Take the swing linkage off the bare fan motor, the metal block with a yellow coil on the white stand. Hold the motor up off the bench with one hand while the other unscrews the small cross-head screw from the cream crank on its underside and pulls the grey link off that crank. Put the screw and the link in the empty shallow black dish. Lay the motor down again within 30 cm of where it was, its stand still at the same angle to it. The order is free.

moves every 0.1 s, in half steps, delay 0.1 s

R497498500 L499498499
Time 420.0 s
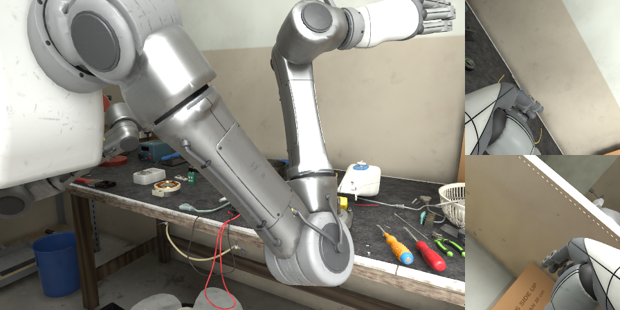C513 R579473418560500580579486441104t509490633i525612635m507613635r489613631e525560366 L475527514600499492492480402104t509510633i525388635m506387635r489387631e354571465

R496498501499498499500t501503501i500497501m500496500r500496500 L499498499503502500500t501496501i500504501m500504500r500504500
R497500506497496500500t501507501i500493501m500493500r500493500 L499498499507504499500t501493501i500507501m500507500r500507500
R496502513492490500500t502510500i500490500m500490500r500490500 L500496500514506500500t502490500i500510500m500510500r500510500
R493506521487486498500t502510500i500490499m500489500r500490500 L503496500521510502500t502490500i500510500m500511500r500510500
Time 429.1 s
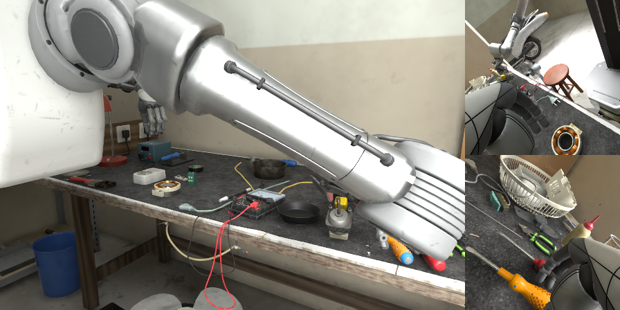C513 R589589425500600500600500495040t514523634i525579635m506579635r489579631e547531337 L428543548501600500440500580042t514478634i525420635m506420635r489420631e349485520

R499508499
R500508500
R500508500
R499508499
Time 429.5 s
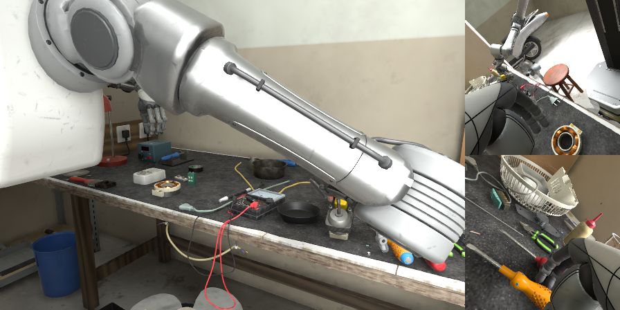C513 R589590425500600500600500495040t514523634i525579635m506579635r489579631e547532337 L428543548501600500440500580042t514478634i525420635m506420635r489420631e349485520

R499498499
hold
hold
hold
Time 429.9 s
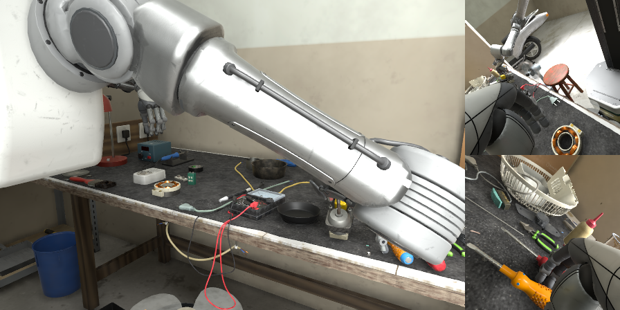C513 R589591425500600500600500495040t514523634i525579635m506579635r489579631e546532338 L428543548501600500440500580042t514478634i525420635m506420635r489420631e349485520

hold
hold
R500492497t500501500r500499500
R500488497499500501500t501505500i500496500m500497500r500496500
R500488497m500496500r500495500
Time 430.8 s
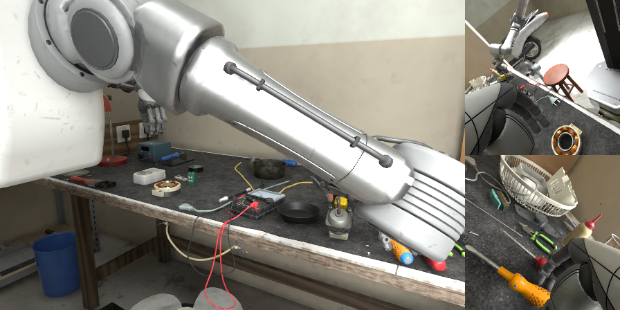C513 R589589424499600500600501495028t515529634i525573635m506574635r489572631e547531338 L428543548501600500440500580042t514478634i525420635m506420635r489420631e349485520

Rt500501500i500496500m500501500r500495500
Rt500499500i500496500m500501500r500499500
Ri500495500r500501500
Rt502516496i499494498m500495499r500497499
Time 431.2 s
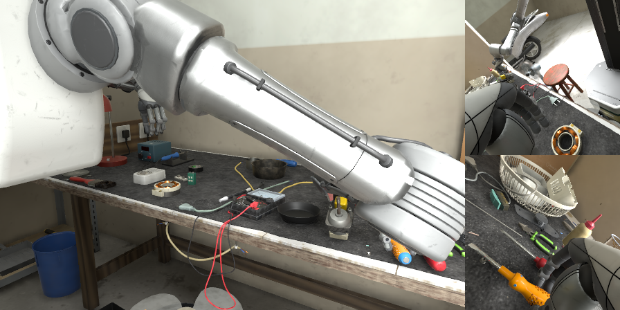C513 R589589424499600500600501495026t515529635i525570635m506573635r489569632e547531338 L428543548501600500440500580042t514478634i525420635m506420635r489420631e349485520

Rt504532489i498487495m500491497r500495498
Rt505542482i497481492m500488496r500494498
Rt505539482i498480492r500494498
Rt504538483i498478492m500488496
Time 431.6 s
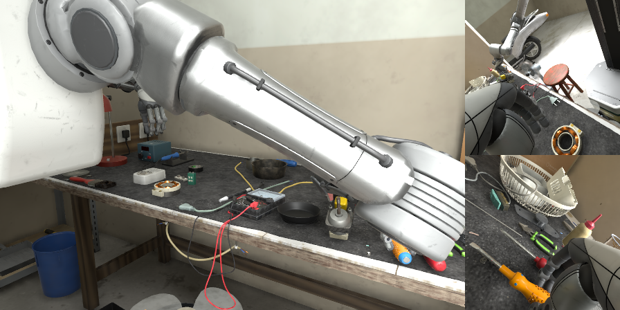C513 R589589424499600500600501495020t516533634i524568635m507571635r489569631e547531338 L428543548501600500440500580042t514478634i525420635m506420635r489420631e349485520

Rt504538483
Rt504538482r500493498
Rt504538482
Rt504538482i497479491
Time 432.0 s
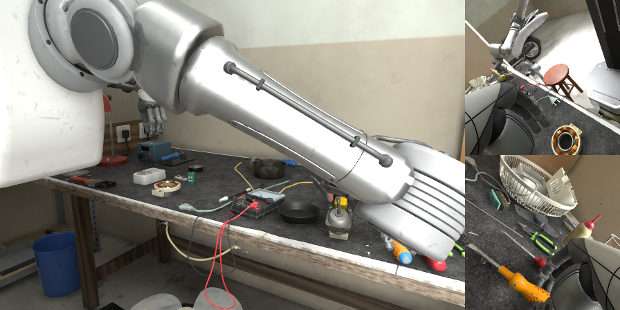C513 R589589424499600500600501495020t516533634i526568635m507571635r489569631e547531338 L428543548501600500440500580042t514478634i525420635m506420635r489420631e349485520

R499498499t504538482m499488495
R499486499t504538482
R500470500t504538482
R497442503501498499500t504538482
R490422507500496500500t504538482i496480492
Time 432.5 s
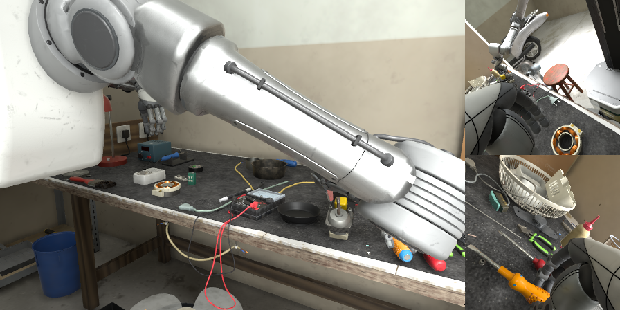C513 R589587424499600500600501495020t516533634i526567635m507571635r489569632e547530337 L428543548501600500440500580042t514478634i525420635m506420635r489420631e349485520

R481406515500490500500t504538482e521462507
R470402526500484500500t504538482e524458516
R460402539500476500500t504538482
R454406545499472501500t504537482
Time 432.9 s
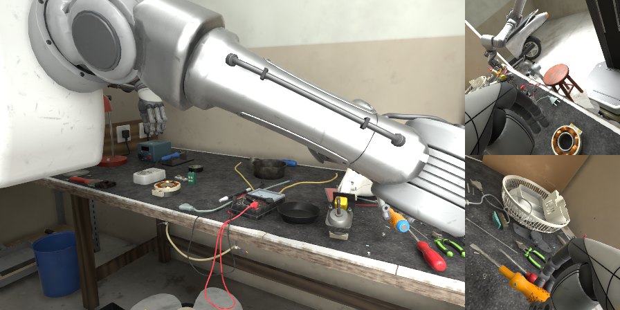C513 R586570428500600500600500501020t516534634i524568635m506571635r488569632e551523338 L428543548501600500440500580042t514478634i525420635m506420635r489420631e349485520

R451408547499470501500t504537482
R448410547500470500500t504537483
R446418550500470500500t504537483
R443430553500468500500t504537483
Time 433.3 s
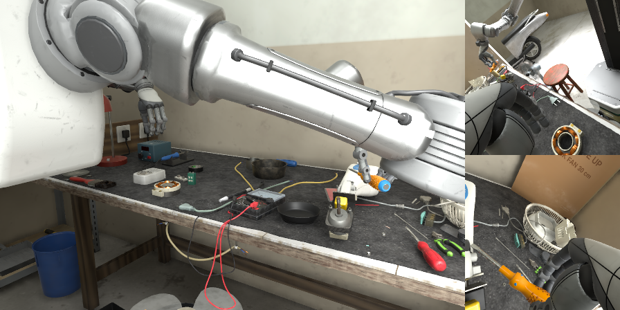C513 R576551437500600500598500522020t516534634i524568635m506571635r488569632e555517343 L428543548501600500440500580042t514478634i525420635m506420635r489420631e349485520

R440448559501466501500t503537483e512484550
R438464560501464501500t503537483
R435476563501462501500t503537483
R433482563501460501500t503537483
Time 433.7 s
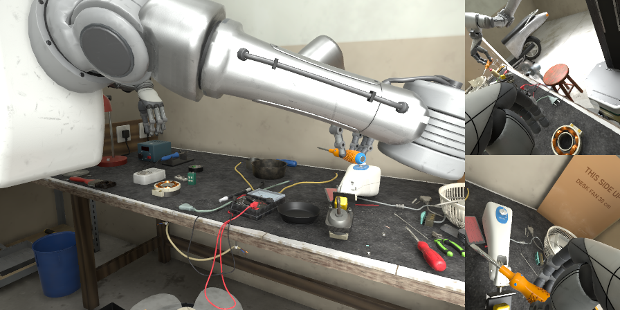C513 R565540449500600500590500544020t516534634i524568635m506571635r488569632e557514353 L428543548501600500440500580042t514478634i525420635m506420635r489420631e349485520

R433486563500460500500t503537483
R433488563500462500500t503537483
R431492564501462501500t503537483
R433496563501462501500t503537483
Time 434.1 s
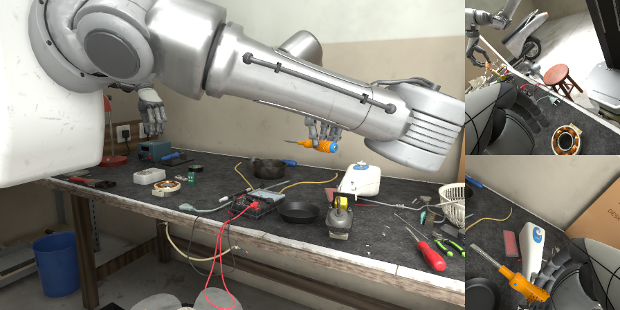C513 R553538461501600499576500565020t516534634i524568635m506571635r488569632e557515364 L428543548501600500440500580042t514478634i525420635m506420635r489420631e349485520

R433498563501460501500t503537483
R433498563501460501500t503537483e491500559
R433502563501462501500t503537483
R434504564501462501500t502537483
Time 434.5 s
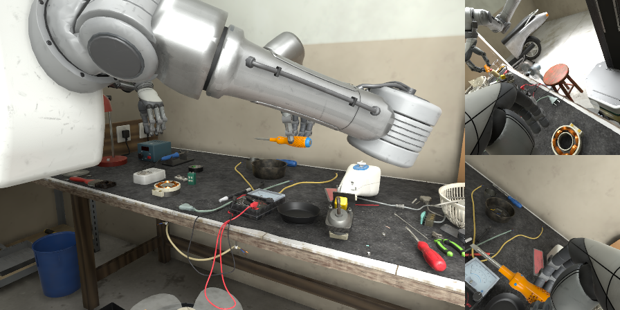C513 R537537476500600499553501585020t516534634i524568635m506571635r488569632e556516376 L428543548501600500440500580042t514478634i525420635m506420635r489420631e349485520

R434508564501460501500t502537483
R434510561501460501500t502537483
R433514563501462501500t502537483
R433516563501462501500t502537484
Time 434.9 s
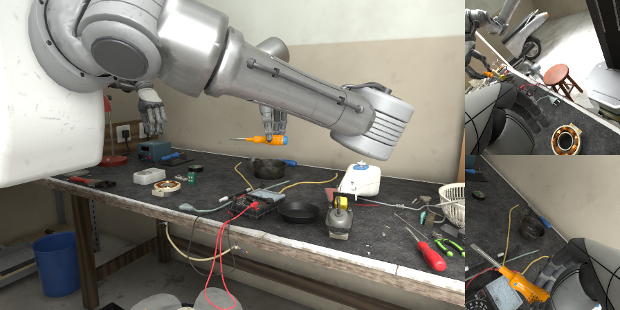C513 R523539489500600499527501596020t516534634i524568635m506571635r488569632e552517388 L428543549501600500440500580042t514478634i525420635m506420635r489420631e349485520

R433518563501462501500t502537484
R435520563503460500500t502537484m499487495
R435524563503462500500t502537483
R434526561501462501500t502537483m500488495
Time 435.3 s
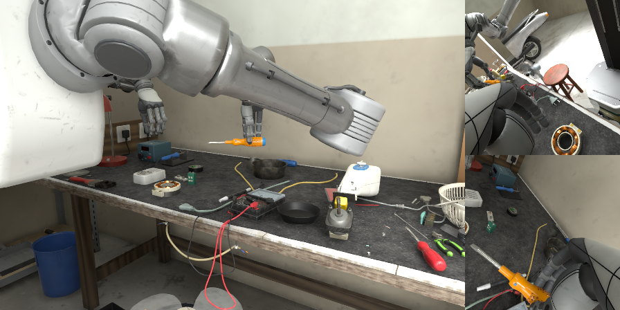C513 R510543503500600499500501600020t516533634i524568635m506571635r488568631e547518401 L428543549501600500440500580042t514478634i525420635m506420635r489420631e349485520

R433528563501462501500t502537483
R435530563501462501500t502537483
R435534563501462501500t501537483
R437538561501462501500t501537483
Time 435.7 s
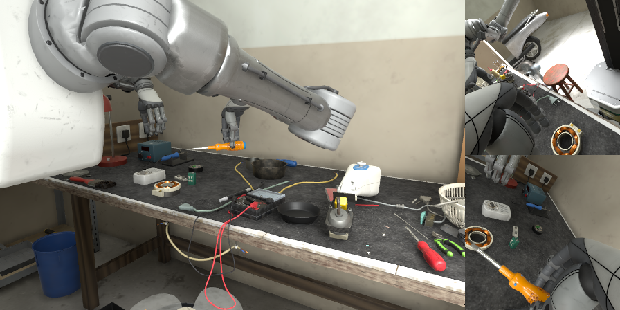C513 R496549516500600499472501596020t516533634i524568635m506570635r488568631e539517414 L428543549501600500440500580042t514478634i525420635m506420635r489420631e349485520

R437542559503462500500t501537483
R441548554504466501500t501537483
R454562542501474501500t501537483
R470576529501482501500t501537483
